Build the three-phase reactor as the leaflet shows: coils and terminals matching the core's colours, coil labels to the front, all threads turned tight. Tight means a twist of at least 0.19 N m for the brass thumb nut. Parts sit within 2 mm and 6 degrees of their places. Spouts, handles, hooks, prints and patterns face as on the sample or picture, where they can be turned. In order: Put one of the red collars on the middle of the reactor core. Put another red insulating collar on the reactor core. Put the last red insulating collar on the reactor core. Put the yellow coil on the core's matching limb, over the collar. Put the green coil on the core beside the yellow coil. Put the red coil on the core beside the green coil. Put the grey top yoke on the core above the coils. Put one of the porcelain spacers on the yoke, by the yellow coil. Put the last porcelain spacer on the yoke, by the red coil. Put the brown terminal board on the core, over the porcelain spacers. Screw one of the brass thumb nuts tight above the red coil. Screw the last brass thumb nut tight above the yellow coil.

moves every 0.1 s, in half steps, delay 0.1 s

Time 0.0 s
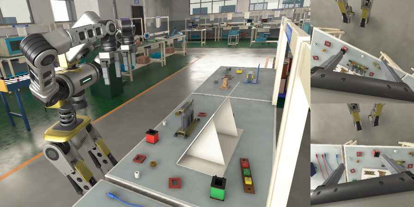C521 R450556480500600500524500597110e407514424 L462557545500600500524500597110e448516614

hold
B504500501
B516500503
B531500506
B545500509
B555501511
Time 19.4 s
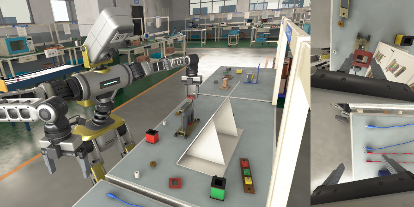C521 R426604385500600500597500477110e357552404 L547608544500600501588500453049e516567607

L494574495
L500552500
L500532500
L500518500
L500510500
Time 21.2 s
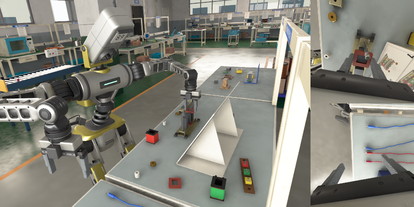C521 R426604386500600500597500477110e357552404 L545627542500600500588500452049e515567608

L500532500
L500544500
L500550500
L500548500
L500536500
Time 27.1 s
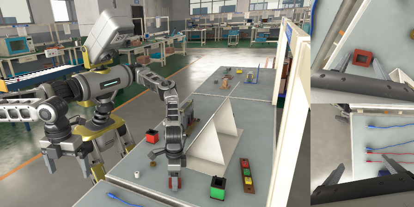C521 R426604386500600500597500477110e357553404 L510648419500600500508500600066e510575488

hold
hold
hold
L500498500500500500473
hold
hold
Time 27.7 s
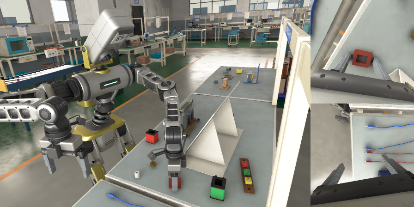C521 R426604386500600500597500477110e357553404 L510649419500600500508500600065e509575488

hold
hold
hold
L501478512
L501456529500496500500
L503448557500488500500e568444552
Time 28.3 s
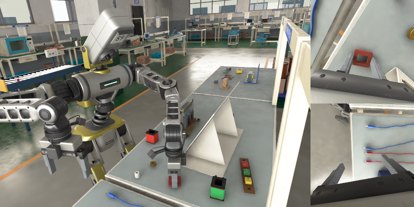C521 R426604385500600500597500477110e357553404 L510645420500600500508500600049e511574489

L500452580501480502500
L502454597501472502500
L503454601501466502500
L506454603501464502500
L508454605501464502500
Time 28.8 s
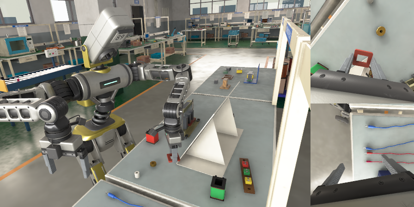C521 R426604386500600500597500477110e357552404 L511633443500600499485501599049e530560507

L509454604503462500500e538456593
L512454604503462500500
L516454603503462500500
L519454604501464502500
L523452602500464500500
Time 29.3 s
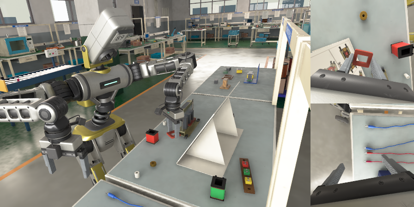C521 R426604386500600500597500477110e357552404 L514620470500600499453500588049e540550533

L526452599502462499500
L532454597503462500500e495486614
L536454597503464500500
L541454596503464500500
L545456595501462502500
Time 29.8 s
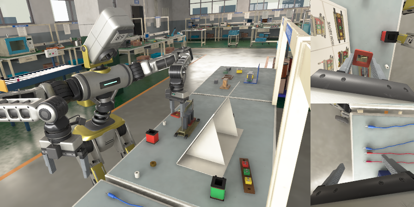C521 R426604386500600500597500477110e357552404 L522608496500600500427501568049e540547563

L547470594500466500500
L543488592502472499500
L535528573503482500500
L525568549503492500500
L514584524
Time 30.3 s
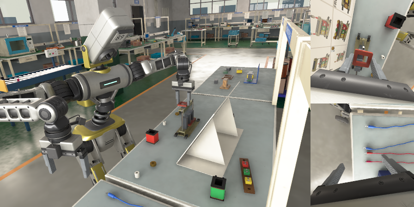C521 R426604386500600500597500477110e357552404 L532607518500600500412500548049e531556589

L506574508500498500500
L501554502
L500534500
L500518500
L500510500
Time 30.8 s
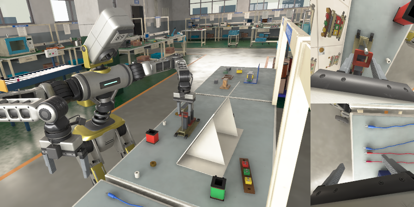C521 R426604386500600500597500477110e357552404 L533622520500600500412500547049e530561592

L500506500
hold
hold
L500502500
L500506500
L500508500
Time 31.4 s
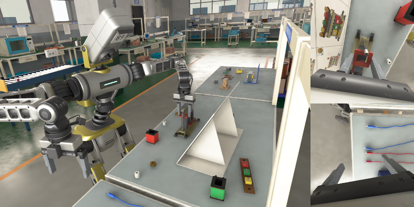C521 R426604386500600500597500477110e357552404 L533623520500600500412500547049e530561592

L500510500
L502510499
L502512499
L500516500
L500520500
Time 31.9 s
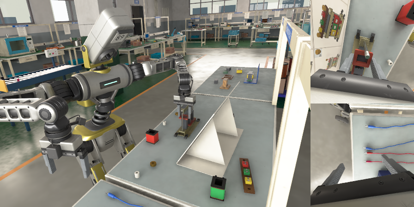C521 R426604386500600500597500477110e357552404 L533626520500600500412500547049e530561591

L500532500e503500493
L500544500e506500491
L500550500e506502491
L498548501
L500536500
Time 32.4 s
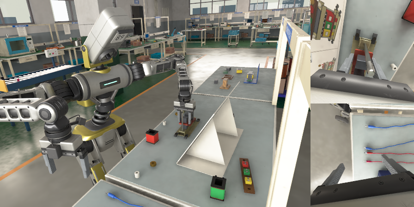C521 R426604386500600500597500477110e357552404 L533636520500600500412500547049e532562589

L500522500
L500512500
hold
hold
L500502500500502500510
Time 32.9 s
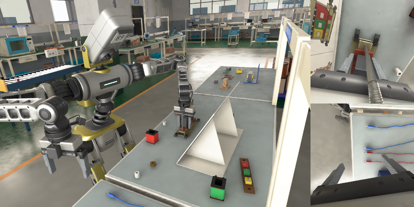C521 R426604386500600500597500477110e357552404 L533641520500600500412500547049e533563588

hold
hold
hold
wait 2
L500470500
L501440502500502500500
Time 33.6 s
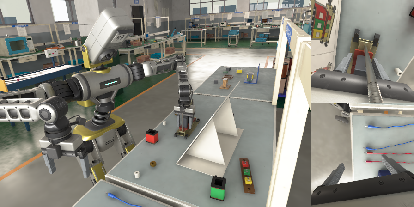C521 R426604386500600500597500477110e357552404 L533641520500600500412500548059e533563588

L513414508502514499500
L527404518503532498500
L538418527505554497500
L545444532507572495500
L553464536507582493500
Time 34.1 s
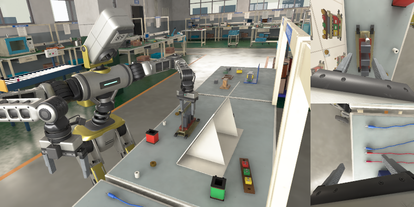C521 R426604386500600500597500477110e357552404 L539620524502600502430500571059e529561594

L558474537504584492500
L561480538504584492500
L563482534503584490511
L563484531502584489500
L564484528500584490500
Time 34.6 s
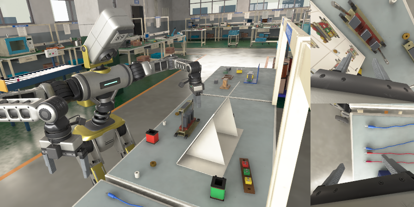C521 R426604386500600500597500477110e357552404 L555613534511599500499500600071e523564600

L565484523499584491500
L566484517497584492500
L568484513496584491500
L569484510494584492500
L567482504494584495500
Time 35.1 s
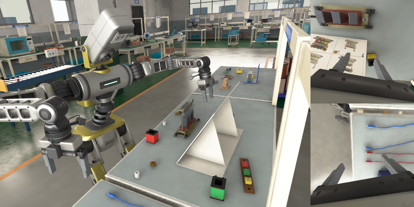C521 R426604386500600500597500477110e357552404 L573609539514598486568500573070e521565603

L566484500494584495500
L567486497492584496500e531476464
Re501494502 L567490497492582496500e537468452
L564502497490580497500
L565514498490576497500
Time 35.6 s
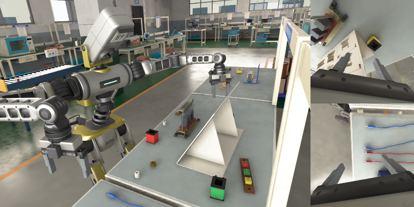C521 R426604386500600500597500477110e357551404 L590606539501596473600501506070e528560594

L553552499494556499500
L542584500499532498500
L524590503499514498500
L511574502
L502550503
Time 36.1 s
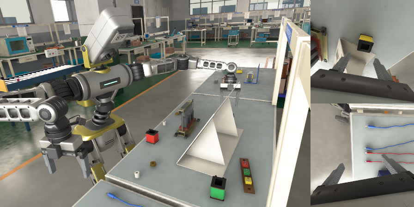C521 R426604386500600500597500477110e357552405 L601622538490595470596500471070e538560577

L500532500
L500518500
L500510500
hold
L500502500
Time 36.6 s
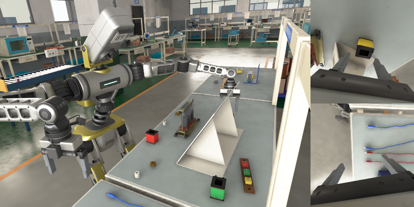C521 R426604386500600500597500477110e357552405 L601629539491595470596500471070e538563576

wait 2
L504514499
L507530500
L507540500e508510480
L502540499
L500530500
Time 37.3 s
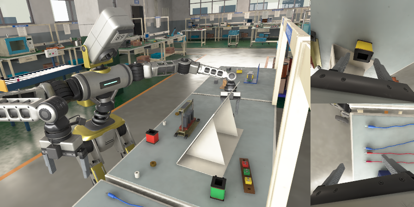C521 R426604386500600500597500477110e357552405 L602634538491595470596500471070e539565573

L500520500
L502510499
hold
hold
hold
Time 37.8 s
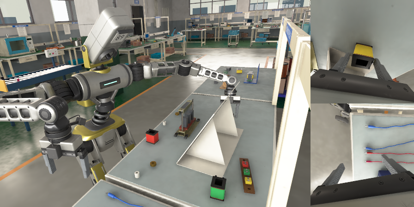C521 R426604386500600500597500477110e357552405 L602639538491595470596500471070e540567572

L500500500500500500473
hold
hold
hold
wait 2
L500472500
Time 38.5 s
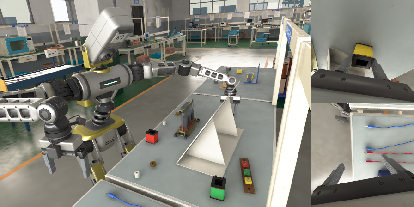C521 R426604386500600500597500477110e357552405 L602639538491595470596500471054e540567572

L500440500
L500404500
L500384500
L500374500
L499376498e497456500
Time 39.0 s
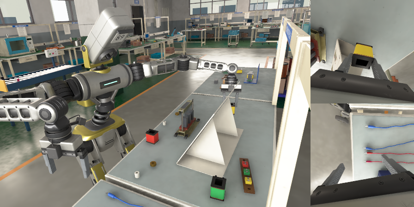C521 R426604386500600500597500477110e357552405 L602618538491595470596500471054e538561576

L499376498e498450490
L499378498
L494382499
L487392499500498500500
L474414501500492500500
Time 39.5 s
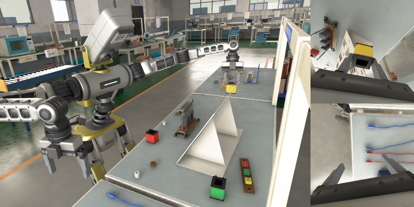C521 R426604386500600500597500477110e357552405 L601587538491595470596500471054e538549573

L460438502500484500500
L443466506500472500500
L431484507500462500500
L420500508498454501500
L409512506498448501500
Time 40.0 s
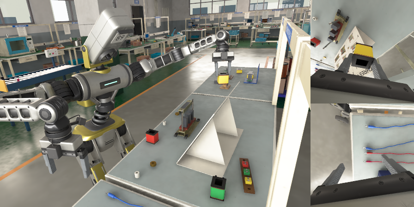C521 R426604386500600500597500477110e357552405 L588575540499595470600499494054e531549587

L400522500498440501500
L394526489498436501500
L392528476500434503500
L400530458500434503500
L414530441501434502500
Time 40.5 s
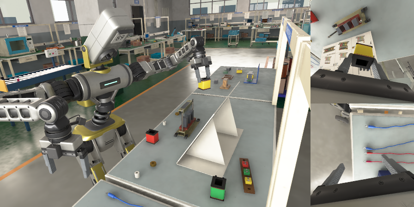C521 R426604386500600500597500477110e357552405 L561582537516595473587499549054e520566604

L432530421500434503500
L452528404498434501500
L468528393498432501500e557410418
L479526387498432501500
L487522387500436500500
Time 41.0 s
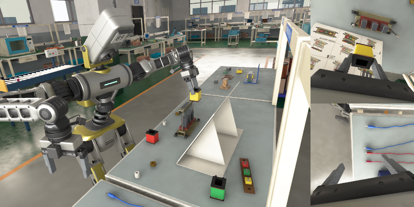C521 R426604386500600500597500477110e357552405 L547590514528595487543499590054e528555594

L484522394500448500500
L487518416500468500500
L491512443498486501500
L498506472
hold
